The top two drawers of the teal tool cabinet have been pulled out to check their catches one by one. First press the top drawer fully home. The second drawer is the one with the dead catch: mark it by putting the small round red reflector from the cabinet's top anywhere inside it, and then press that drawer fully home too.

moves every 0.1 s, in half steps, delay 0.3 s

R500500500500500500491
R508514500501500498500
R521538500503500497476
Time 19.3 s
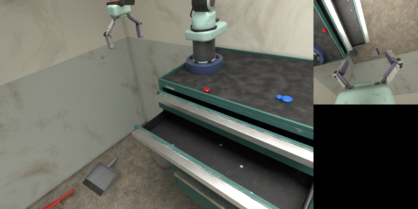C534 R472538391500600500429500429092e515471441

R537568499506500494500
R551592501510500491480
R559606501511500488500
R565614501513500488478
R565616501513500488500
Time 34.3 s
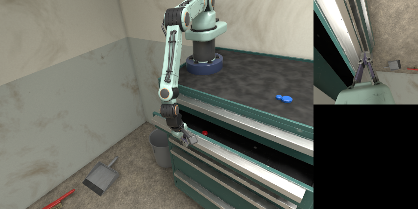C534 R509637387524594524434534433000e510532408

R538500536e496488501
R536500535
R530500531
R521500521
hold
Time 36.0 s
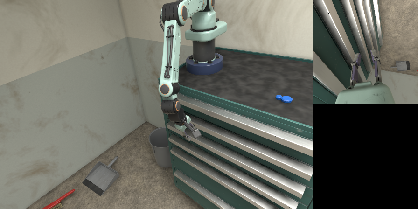C534 R511630389529591530436542436039e508527409

hold
hold
hold
hold
hold
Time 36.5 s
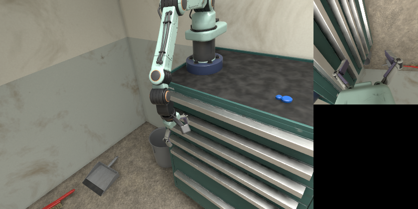C534 R501620379521596521433529432092e508520409

R500500500
hold
hold
hold
hold
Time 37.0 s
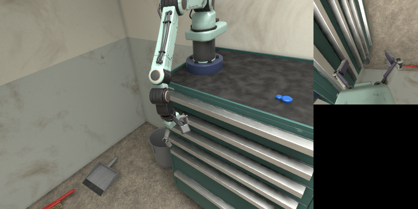C534 R501620379521596521433529432092e508520409

hold
hold
hold
hold
hold
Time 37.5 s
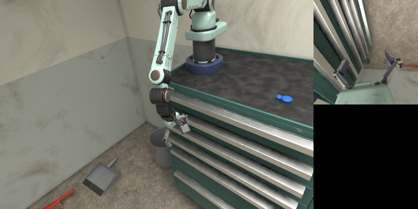C534 R501620379521596521433529432092e508520409

done
